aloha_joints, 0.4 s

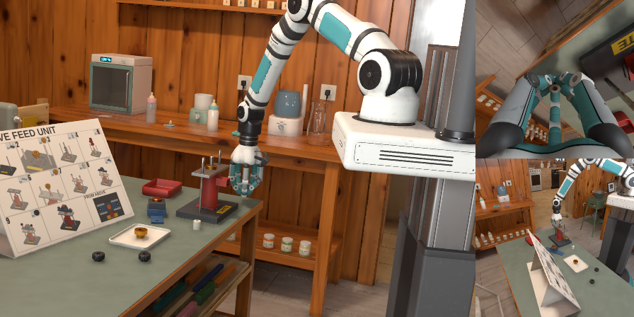R joints 54 58 92 0 30 -39, 389 -451 48, 0 0 -100, 96 -27 0, 14, tips 0 -14 147, 13 -5 146, 8 12 147, -8 13 147, -14 -4 146. Torso joints 810. Camera 313 1421 565, 6 -97 -22, -99 -7 8
[0.941, 1.014, 1.600, 0.004, 0.529, -0.673, 0.09, 0.000, -0.014, 0.147, 0.013, -0.005, 0.146, 0.008, 0.012, 0.147, -0.008, 0.013, 0.147, -0.014, -0.004, 0.146, 0.810]

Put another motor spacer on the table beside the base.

[0.942, 1.052, 1.581, 0.003, 0.508, -0.672, 0.00, 0.000, 0.004, 0.137, -0.006, 0.002, 0.132, -0.005, -0.009, 0.131, 0.004, -0.009, 0.131, 0.009, 0.003, 0.131, 0.810]
